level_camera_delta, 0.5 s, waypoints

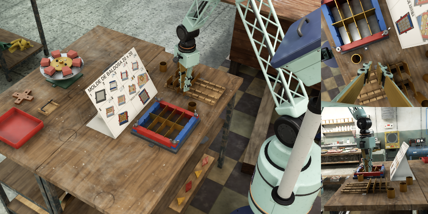R 128 1291 1562, 0 100 -2, -52 2 85, 20. Base. Camera 1403, 0 68 73, 100 0 0

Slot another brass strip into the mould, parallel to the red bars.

R534513596503447500500 B500500500
